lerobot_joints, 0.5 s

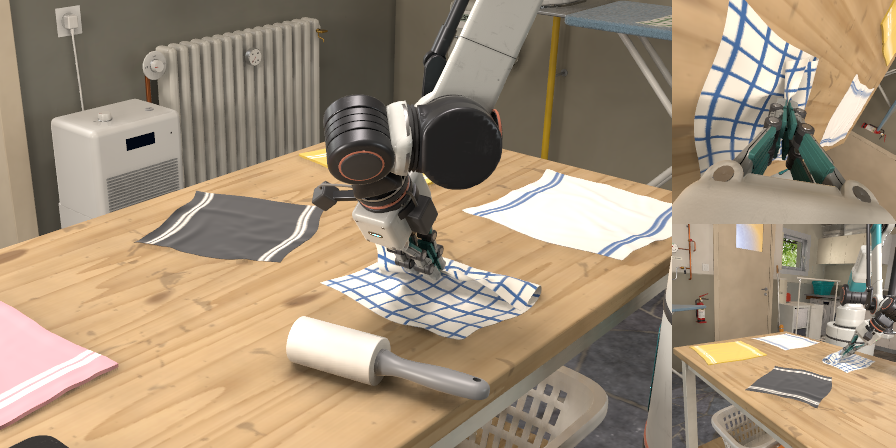R joints -47 36 158 -31 112 34, 389 211 41, 9 -60 -79, 9 -79 61, 2. Torso joints 103. Camera -270 1100 549, 62 -68 -38, -74 -67 0
{"j1.pos": -47.3, "j2.pos": 36.1, "j3.pos": 157.6, "j4.pos": -31.1, "j5.pos": 112.3, "j6.pos": 34.1, "grip.pos": 2, "t1.pos": 102.6}

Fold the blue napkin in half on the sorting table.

{"j1.pos": -47.8, "j2.pos": 38.3, "j3.pos": 151.7, "j4.pos": -25.8, "j5.pos": 111.8, "j6.pos": 40.8, "grip.pos": 1, "t1.pos": 102.6}
